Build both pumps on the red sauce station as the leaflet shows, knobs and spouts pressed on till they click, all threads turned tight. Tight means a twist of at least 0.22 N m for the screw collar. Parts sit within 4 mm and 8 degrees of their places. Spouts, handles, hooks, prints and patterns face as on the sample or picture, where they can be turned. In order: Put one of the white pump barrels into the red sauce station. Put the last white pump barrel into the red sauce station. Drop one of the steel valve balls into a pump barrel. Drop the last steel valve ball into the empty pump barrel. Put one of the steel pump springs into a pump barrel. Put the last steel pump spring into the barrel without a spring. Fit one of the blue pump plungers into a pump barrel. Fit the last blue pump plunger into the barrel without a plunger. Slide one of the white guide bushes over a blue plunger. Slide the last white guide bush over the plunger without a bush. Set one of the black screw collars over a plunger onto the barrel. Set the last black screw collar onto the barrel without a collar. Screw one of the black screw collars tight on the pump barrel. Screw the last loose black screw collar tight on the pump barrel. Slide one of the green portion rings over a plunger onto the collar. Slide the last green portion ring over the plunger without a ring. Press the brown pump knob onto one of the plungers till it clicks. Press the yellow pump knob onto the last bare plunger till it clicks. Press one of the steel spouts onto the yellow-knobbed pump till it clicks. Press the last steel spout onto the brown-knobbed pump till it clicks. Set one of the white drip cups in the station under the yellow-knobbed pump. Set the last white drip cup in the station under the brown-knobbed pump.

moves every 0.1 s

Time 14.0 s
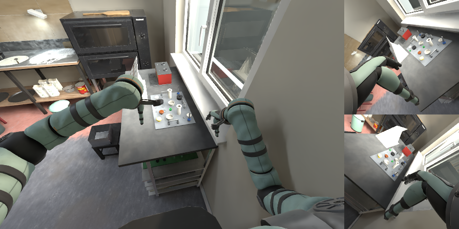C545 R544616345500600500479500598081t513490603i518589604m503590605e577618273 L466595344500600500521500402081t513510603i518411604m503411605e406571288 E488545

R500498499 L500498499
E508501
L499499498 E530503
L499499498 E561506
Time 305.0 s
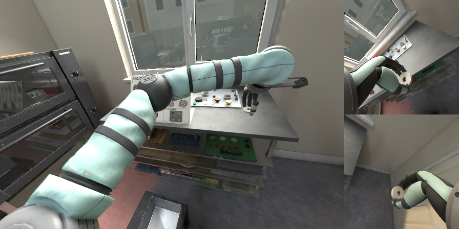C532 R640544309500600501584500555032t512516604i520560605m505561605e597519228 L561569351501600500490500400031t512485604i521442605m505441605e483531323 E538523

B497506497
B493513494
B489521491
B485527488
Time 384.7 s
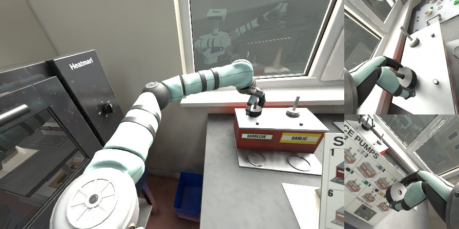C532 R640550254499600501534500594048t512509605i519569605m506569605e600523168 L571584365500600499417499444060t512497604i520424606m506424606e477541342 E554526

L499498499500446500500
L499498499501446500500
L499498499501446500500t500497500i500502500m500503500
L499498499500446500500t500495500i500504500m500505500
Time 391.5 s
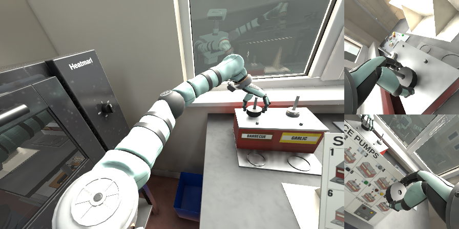C532 R639550253499600501534500594048t513509605i520569605m506569605e600523167 L571585365498600500406499534053t513493605i520427605m504428606e485550340 E554526

L498499498500449500500i500499500
L499498498500446499500
L500498498500446499500i500501500
L500498498500446499500
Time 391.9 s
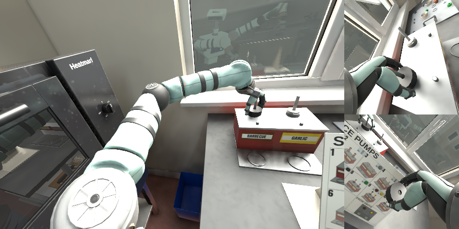C532 R640549254499600501534500594048t513509605i520569605m506569605e600523168 L571585365499600499414498449060t513497605i520424605m505424606e477542342 E554526

L500498499500445499500t500499500i500502500m500501500
L500498499500445500500t500495500i500506500m500505500
L499498499500445500500
L499498499501445501500i500506500m500505500
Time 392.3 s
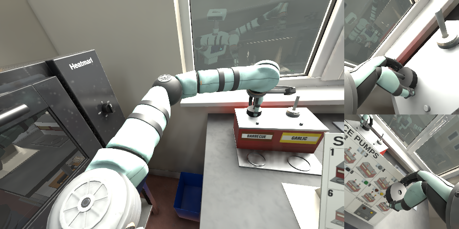C532 R640550254499600501534500594048t513509605i520569605m506569605e600523168 L571585365502600498479499402053t513494605i520429605m505428606e489537337 E554526

L499498499501446501500t500496500i500501500m500505500
L499497498501461500500t500501500m500505500
Lm500505500
L498498499500497501500t501495500i500503500m500503499
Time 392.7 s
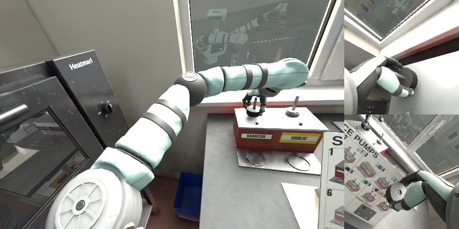C532 R639550254499600501534500594048t513509605i520569605m506569605e600523168 L570585365502600500534500406051t512494605i520430605m505431606e502535330 E554526

Lt501487499i499507500m500506498
Rt503520497i498489499 L498499498t502479498i499510499m500509497
L499499498499516500500m500509498
L499499499499539500500t501479498i499510499m500511498
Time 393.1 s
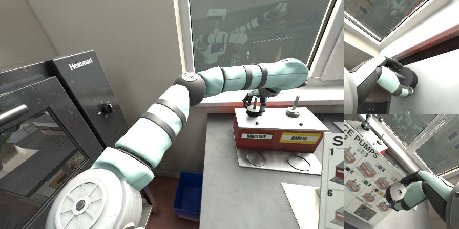C532 R639550253499600501534500594048t514509605i520569605m506569605e600523168 L571585365501600500531500405047t512492604i520432605m505432605e500535331 E554526

L498499499500551500500i499511499
L498499499500554500500e459508519
L499499499499555500500t500481497i499512499
Rt500520497 L499499499499555499500
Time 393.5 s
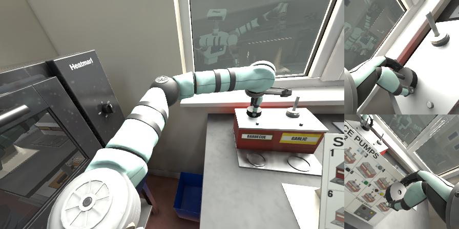C532 R640550254499600501534500594048t515509605i519569605m506569605e600523167 L571585365500600499447499415047t513491605i520431605m506431606e483539340 E554526

L498499498499555499500
L498499499500555500500
L498499499500554500500
L498499499499554499500
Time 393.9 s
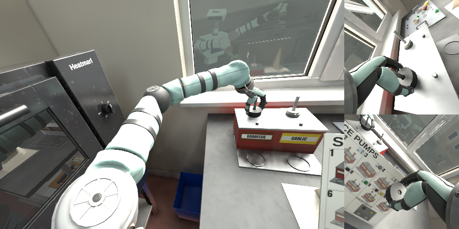C532 R640550254499600501534500594048t514509605i519569605m506569605e600523167 L571585365499600500404499471047t513490605i520431605m506431606e477547342 E554526

L498499499499552499500
L498499499499547500500
Rt499520497i499490499m500491499 L498499499499539501500t500488499i499508499m500509498
L498499498500523500500t500497500i500502500m500502500
